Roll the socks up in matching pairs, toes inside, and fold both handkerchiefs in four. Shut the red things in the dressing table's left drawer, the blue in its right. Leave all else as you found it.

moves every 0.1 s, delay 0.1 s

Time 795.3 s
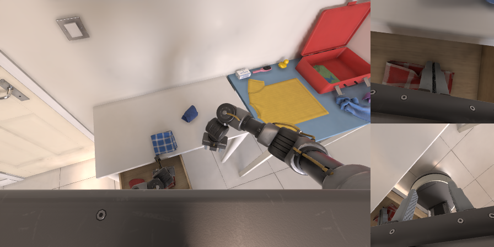C560 R541703328506600498597493475060e588621299 L476742313492590543598500519008e433643255 E500560

L505500501500500500516
L505500501
L505500501500500500508
L505499501
L504499501500500500506
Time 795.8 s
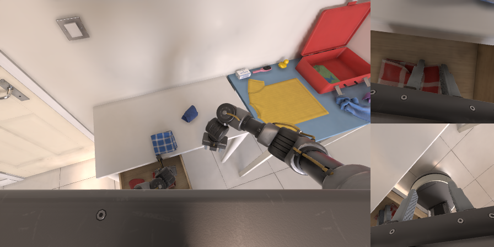C560 R541703328506600498597493475060e587621299 L478742314492590543598500519032e435643255 E500560

L504500500
L503500500
L502500500
hold
hold
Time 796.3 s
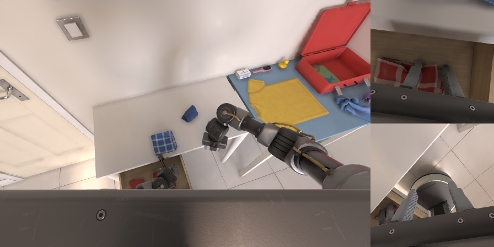C560 R541703328506600498597493475060e587621299 L480741314492590543598500519038e437643255 E500560

hold
L500496500
L500492499
L500489497
L501486496499501500497
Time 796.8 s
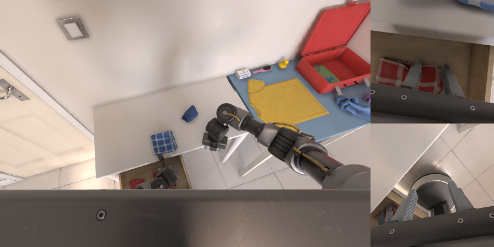C560 R541703328506600498597493475060e587621299 L480739313492590543598500519038e434643254 E500560

L502485495497503500500
L502485494494505500500
L502486492492506501497
L501486492491508501494
L502486490490508500500
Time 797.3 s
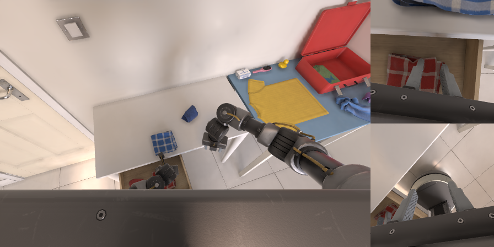C560 R541703328506600498597493475060e587621299 L481731310494594533600503510029e427643253 E500560

L501486489490508500496
L500487488490508500500
L500487488490509501497
L501487486490508501500
L501488487490508500500
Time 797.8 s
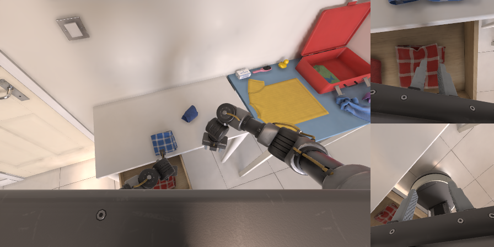C560 R541703328506600498597493475060e588621299 L481723303497599516600504494022e426643247 E500560

L500491488491507500500
L500493491494504501500
L500496495497502501500
L500499499499501500497
L500500500500500500497
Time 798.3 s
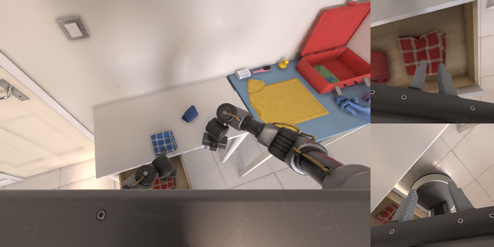C560 R541703328506600498597493475060e587621299 L481720299498600507599503486022e429644243 E500560

L500500500500500500497
hold
hold
L500500500500496500500
L501500500500491499500
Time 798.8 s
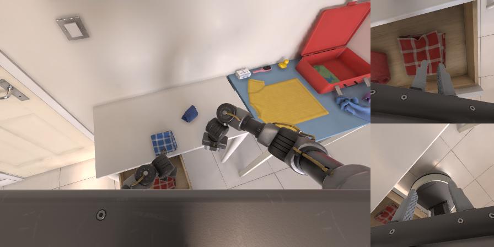C560 R541703328506600498597493475060e587621299 L481720300498600507599503488019e430644243 E500560

L501500499499487499500
L501500500499484499497
L501501500499482500500
L502501500500481500500
L502501500500481499497
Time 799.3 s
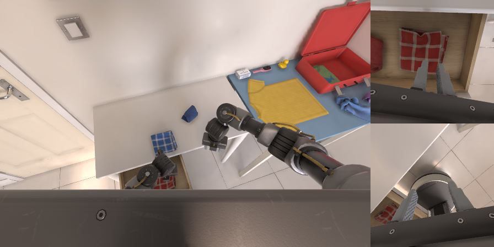C560 R541703328506600498597493475060e587621299 L482720299497600505598502521014e433644241 E500560

L502501500500482499497
L502502500499482499500
L502502500499482499500
L502502500499481499500
L502502500500481499497
